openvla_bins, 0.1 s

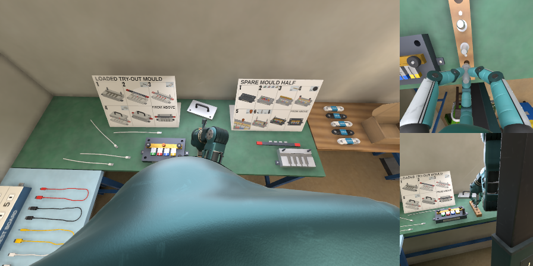R 8 81 784, 0 46 89, 78 55 -29, 7, tips 0 -13 151, 10 6 151, -9 5 152. Base. Camera 821, 0 -46 -89

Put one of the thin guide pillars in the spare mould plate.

122 124 124 130 125 122 36 128 128 128 128 128 128 128 128 128 128 128 128
